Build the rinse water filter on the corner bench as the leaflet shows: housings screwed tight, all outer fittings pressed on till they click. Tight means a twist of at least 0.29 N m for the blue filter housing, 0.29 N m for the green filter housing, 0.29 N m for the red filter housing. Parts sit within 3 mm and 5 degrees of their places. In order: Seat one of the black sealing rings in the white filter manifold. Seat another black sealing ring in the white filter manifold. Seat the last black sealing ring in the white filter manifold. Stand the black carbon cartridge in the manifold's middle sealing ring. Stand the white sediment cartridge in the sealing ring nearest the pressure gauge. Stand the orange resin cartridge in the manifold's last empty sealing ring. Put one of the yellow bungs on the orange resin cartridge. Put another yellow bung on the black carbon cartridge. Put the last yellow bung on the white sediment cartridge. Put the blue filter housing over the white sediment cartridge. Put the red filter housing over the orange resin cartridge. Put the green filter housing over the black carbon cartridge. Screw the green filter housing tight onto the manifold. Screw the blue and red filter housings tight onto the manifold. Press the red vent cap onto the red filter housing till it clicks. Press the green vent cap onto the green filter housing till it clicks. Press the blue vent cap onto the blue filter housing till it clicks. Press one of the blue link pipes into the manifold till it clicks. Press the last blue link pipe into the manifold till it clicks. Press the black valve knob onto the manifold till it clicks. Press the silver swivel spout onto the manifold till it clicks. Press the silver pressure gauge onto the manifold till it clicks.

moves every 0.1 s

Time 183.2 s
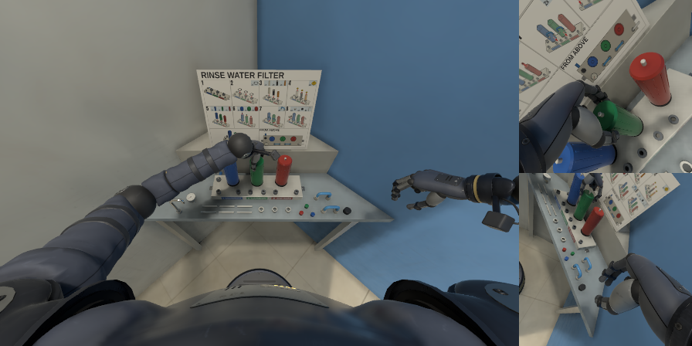C555 R609617303500600500439500579025t515527625i523566626m507567626r490541566l479539560e638528219 L502644359499600500460500409051t515489624i524423625m506423625r490460559l479460554e424605295 E500555

L500500499500548499500
R500500500 L500501499500545499500
L500501499500544499500r500499498l500499498e500481513
L499501499499544500500
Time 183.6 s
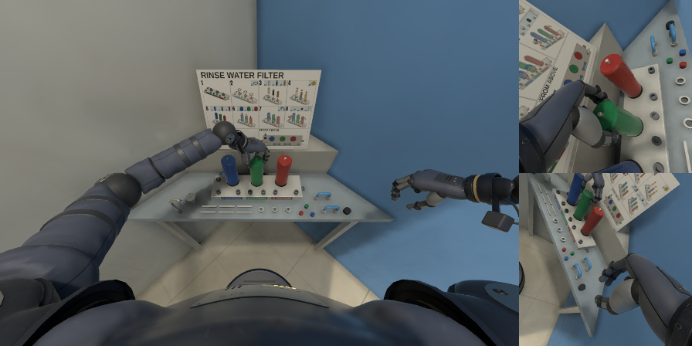C555 R609617303500600500439500579025t515527625i523566626m507567626r490541566l479539560e638528220 L502644359500600500410500456051t515489624i524423625m506423625r490459557l478459552e419596299 E500555

L499501500499545500500
L499501500500547500500t500482498r499498499
L499501499500549500500
L499501499499551500500e551479521
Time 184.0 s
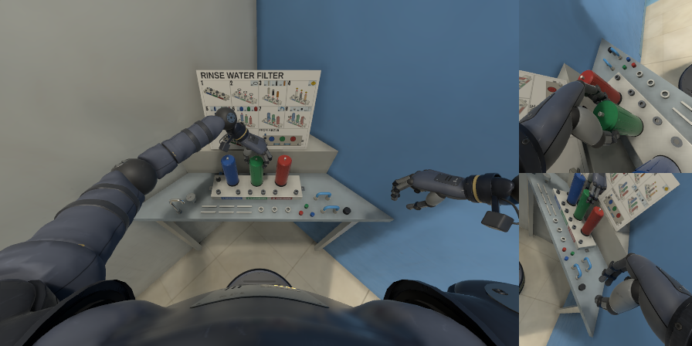C555 R609618303500600500439500579025t515527625i523566626m507567626r490541566l479539560e638528220 L502644359500600500403500525051t515489624i524423626m506423625r490457556l478458551e432591307 E500555

L499500500499546500500
L500500500500527500500
hold
hold
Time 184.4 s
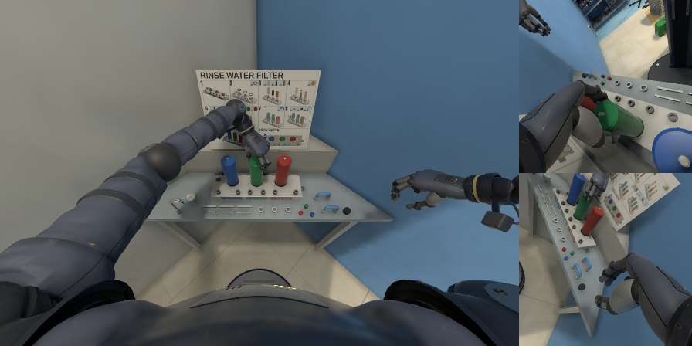C555 R609618303500600500439500579025t515527625i523566626m507567626r490541566l479539560e638528220 L502644359500600500423501564051t516489624i524423626m506423625r490457556l478458551e445585311 E500555

hold
R500500500 L500500500
Lt499483498i499509499m500508498
Lt499492499i500504499m500504499
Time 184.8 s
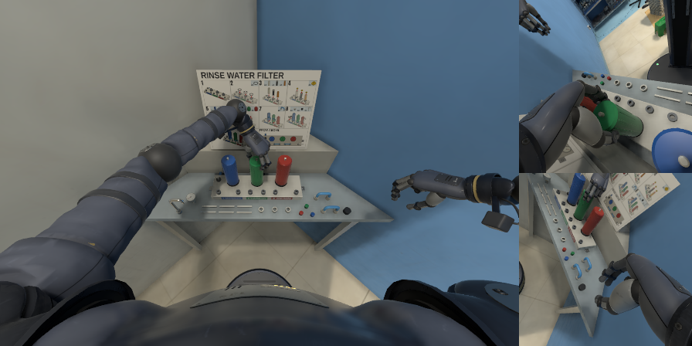C555 R609618303500600500439500579025t515527625i523566626m507567626r490541566l479539560e638528220 L502644358500600500423500563051t515489624i524423626m506423625r490457556l478458551e446585311 E500555

L500500500500501500500t500501500i500499500m500499500
Lt500502500i500498500m500498500
Lt500502500i500497500m500497500
L500501501500485500500t500503500i500496500m500496500
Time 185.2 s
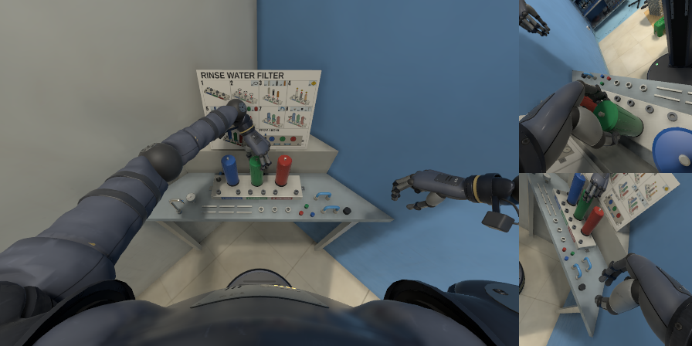C555 R609618303500600500439500579025t515527625i523566626m507567626r490541566l479539560e638528219 L502644359500600500423500564056t515491624i524421626m506421626r490457556l478458551e446585311 E500555

L499501501500463500500t500504500i500493500m500493500r500501502l500501501
L498500500500451500500r500502506l501502505e443517483
L498499499500449500500t500499500r500501504l500501504
L499499499500451499500i499499500r501503504l501502504
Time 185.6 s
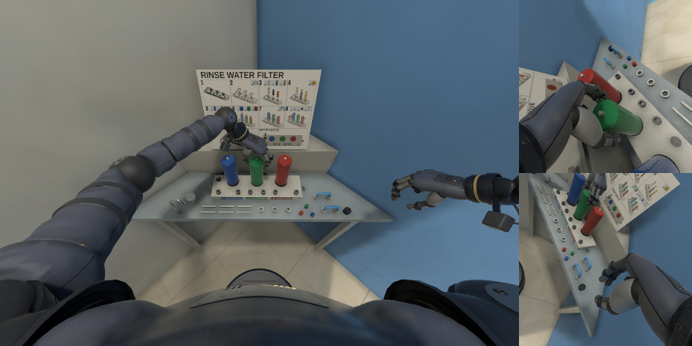C555 R609617303500600500439500579025t515527625i523566626m507567626r490541566l479539560e638528219 L502644359499600500401499514065t515495624i524414626m506415626r490458559l478460554e426591305 E500555

L501499499501454499500r501502504l501502503e473516481
L502500500501456499500l501501503e486520482
L501500501500456499500r500500502
L499500501500456500500r499500502l500500501
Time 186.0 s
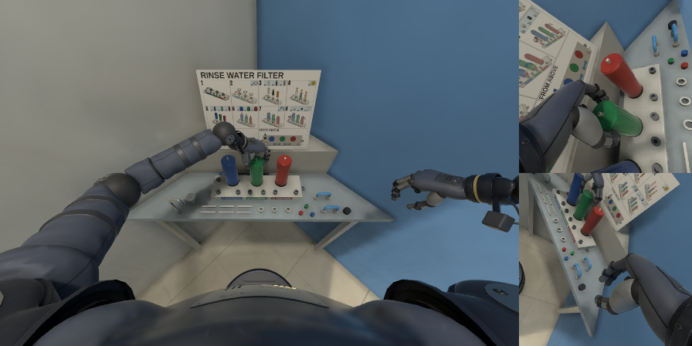C555 R609618303500600500439500579025t515527625i523566626m507567626r490541566l479539560e638528219 L502644359500600500420500440064t515493624i523414626m506414626r491461564l479461558e418598298 E500555

L499500500500453500500l500500501
L500500500500450500500r500499501l500500501
L500500501500448501500r500499501
L500500500500447501500t500497500i500502500m500503500
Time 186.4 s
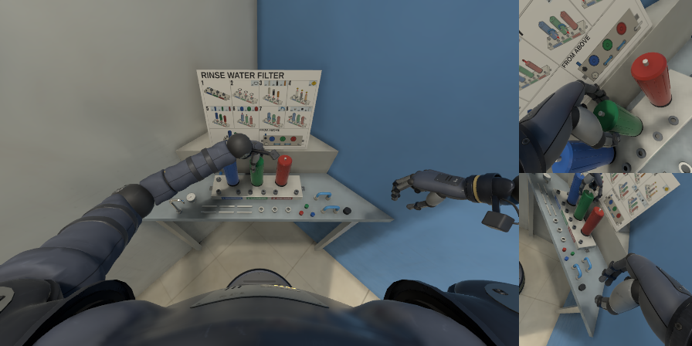C555 R609617303500600500439500579025t515527625i523566626m507567626r490541566l479539560e638528220 L502644359501600499481500402064t515493624i523414626m506414626r490460566l479461559e427606295 E500555

L500500500500447501500t500494500i500504500m500505500
L499501499499449501500i500504500m500505500
L500500499499465501500t500499500i500504500m500505500
L500501499500485502500i500505500m500505500
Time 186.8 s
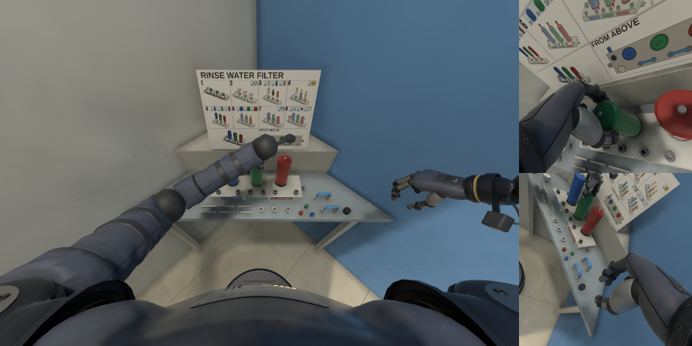C555 R609618303500600500439500579025t515527625i523566626m507567626r490541566l479539560e638528220 L501644359502600500548499412056t515490624i523418626m506420626r490460566l479461559e444610295 E500555

Li500505500m500505500
Li500505500m500500499
Li500505500
L501500499499500500500t500496500i500501499m500503499
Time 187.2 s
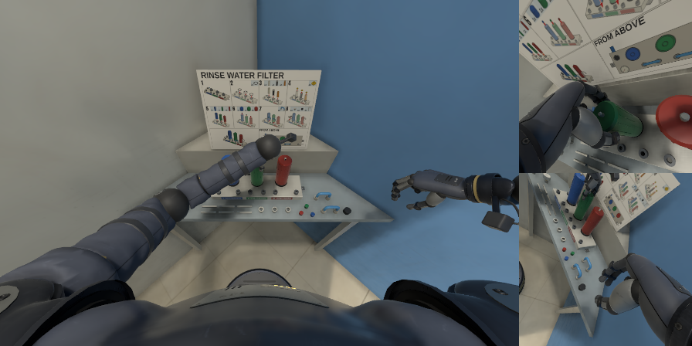C555 R609617303500600500439500579025t515527625i523566626m507567626r490541566l479539560e638528219 L501644359500600500551500414054t515491624i524423626m506421625r490460566l479461559e446610295 E500555

Lt500488499i500504499m500506499r500500498l500499499
L500500500500501500500t501482499i499508499m500509499r500500497l501500497
L500500500500518500500t501482498i499510499m500510498l501499497
L501500500500539500500t501481498i499510499r500500497e461495500
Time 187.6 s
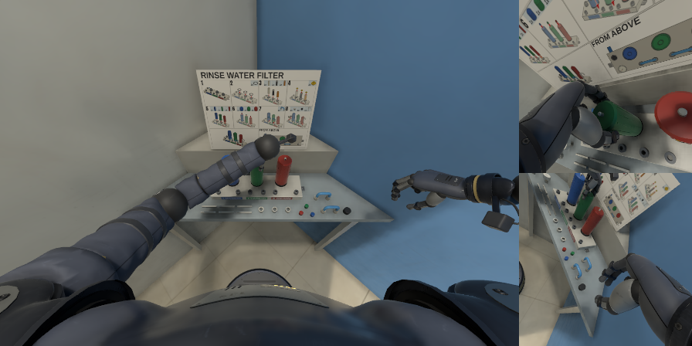C555 R609618303500600500439500579025t515527625i523566626m507567626r490541566l479539560e638528220 L501644359500600500541500409051t515489624i523423625m506423625r490460563l479461557e443610295 E500555

L501501500500550500500m500510498r500500497l501499498
L500501500500552499500l500500498
L501501499500552499500r500500497l500500498
L501501499500552500500
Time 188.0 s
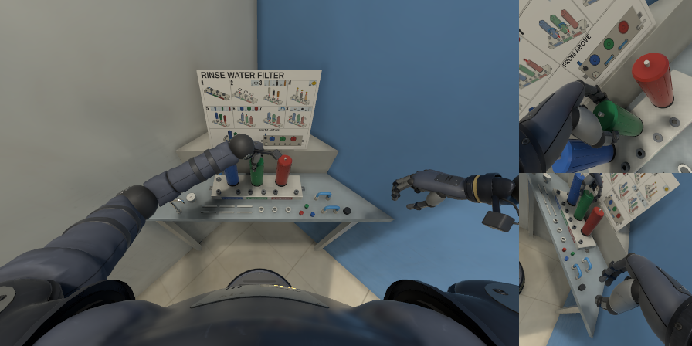C555 R609617303500600500439500579025t515527625i523566626m507567626r490541566l479539560e638528219 L502644359500600500466500406051t515489624i524423625m507423625r490460560l479460554e425605295 E500555

L501501499499550499500r500499497l500499498
L500501499499546499500
L499501499500544499500e495478513
L499501499500542499500r500499498l500499498
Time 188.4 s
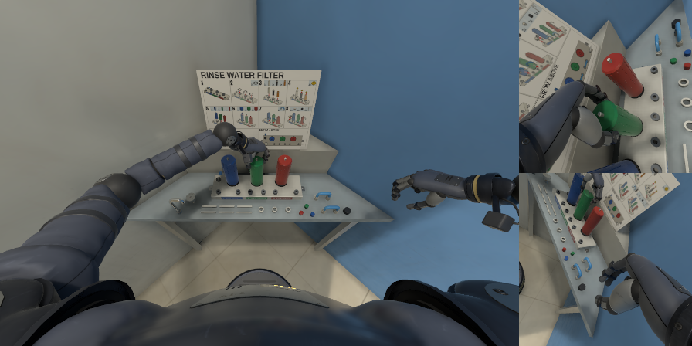C555 R609617303500600500439500579025t515527625i523566626m507567626r490541566l479539560e638528219 L502644359500600500412500452051t515489624i523423625m506423625r490459558l479459552e419596299 E500555

L499501500499542500500
L499501500499545500500
L499501499500548500500r499498499
L499501499500551500500e547482520
